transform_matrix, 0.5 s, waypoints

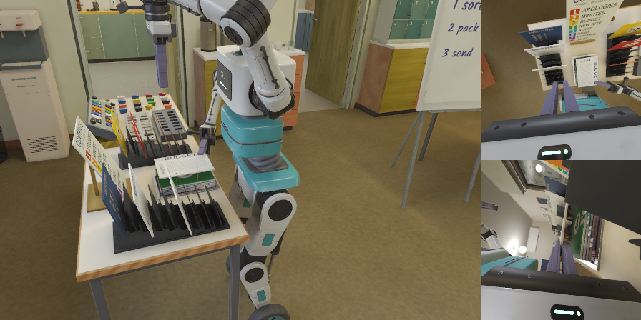R 217 -102 884, 33 94 1, 2 1 -100, 4. L 361 146 1267, 0 0 -100, 6 -100 0, 14. Base. Camera 425 1107 1540, -26 -83 -49, -96 29 3
right matrix: 0.944 0.017 0.330 0.217 -0.330 0.006 0.944 -0.102 0.014 -1.000 0.012 0.884; gripper: 0.004
left matrix: 0.998 0.062 0.003 0.361 0.062 -0.998 0.004 0.146 0.003 -0.004 -1.000 1.267; gripper: 0.014
base: 0.000 0.000 0.000

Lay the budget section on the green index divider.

right matrix: 0.944 0.018 0.329 0.217 -0.328 -0.039 0.944 -0.102 0.029 -0.999 -0.031 0.873; gripper: 0.000
left matrix: 0.998 0.060 0.003 0.361 0.060 -0.998 0.001 0.146 0.003 -0.001 -1.000 1.267
